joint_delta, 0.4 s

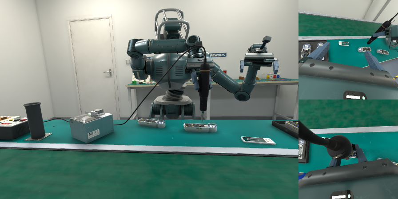R joints 108 -10 -97 70 -101 71 -113, 525 171 950, 53 17 -83, 31 -95 1, 40. L joints -3 48 54 130 -97 89 -1, 383 412 1002, 83 -28 -48, -28 -96 8, 110. Torso joints 267. Base. Camera 1145 102 1019, -96 -23 -19, -23 97 -4

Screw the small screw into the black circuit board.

R501500501501500501501482 L500500501500500500500500
